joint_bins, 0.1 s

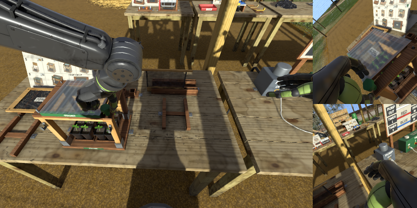R joints 112 101 -105 131 54 -44 108, 455 -360 315, 57 58 -58, 71 -70 0, 79, tips 15 0 124, 21 94 125, 4 94 125, -12 94 122, -28 95 107. L joints 131 24 -122 121 102 -99 158, 384 177 275, 3 4 -100, -25 -97 -5, 42, tips 15 -18 124, 24 -75 125, 6 -75 125, -10 -40 66, -22 -39 59. Torso joints 462. Base. Head 2 48. Camera 101 1 610, 67 3 -74, 4 -100 0

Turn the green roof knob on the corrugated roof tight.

128 128 128 128 128 128 128 209 128 128 128 128 128 128 128 128 128 128 128 128 128 128 128 128 128 128 128 128 128 128 69 128 118 128 128 137 128 128 138 128 128 128 128 128 128 128 128 128 128 128 128 128
